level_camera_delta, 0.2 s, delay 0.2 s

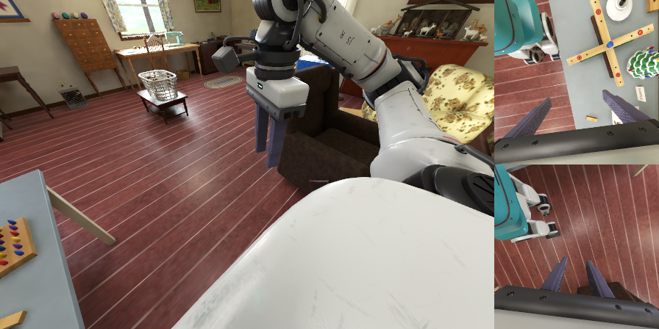R 44 241 293, 0 100 0, -38 0 93, 47. L -374 244 -138, 0 100 0, -70 0 -72, 128. Base. Head -46 43. Camera 605, 0 68 73, 100 0 0

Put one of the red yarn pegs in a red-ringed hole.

R500500500500500500500 L500500500500500500500 B392493571
